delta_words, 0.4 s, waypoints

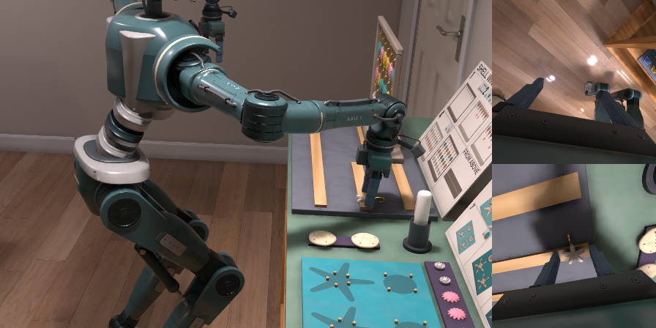R 297 680 1346, -10 99 3, -6 2 -100, 56. L -103 592 2212, 0 100 0, 42 0 -91, 110. Base. Camera 722, 1 41 91, 100 -2 0

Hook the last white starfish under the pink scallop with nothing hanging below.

R down 5 tipaway 0 L right 0 B500500500
